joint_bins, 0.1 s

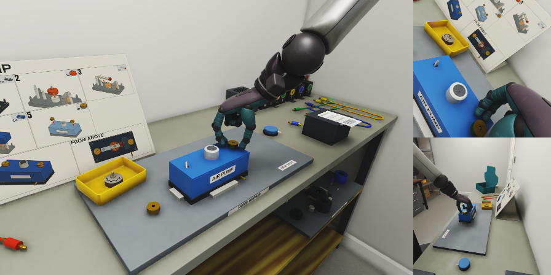R joints 22 73 39 105 20 -18 -79, 517 157 98, 0 0 -100, 75 66 0, 31, tips 15 23 125, 24 70 126, 7 70 125, -10 40 66, -22 39 59. Torso joints 887. Camera 72 455 369, 80 -41 -45, -43 -90 5

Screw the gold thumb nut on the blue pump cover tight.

127 130 128 114 113 162 113 75 128 131 128 128 126 128 128 126 128 128 128 128 128 128 128 128
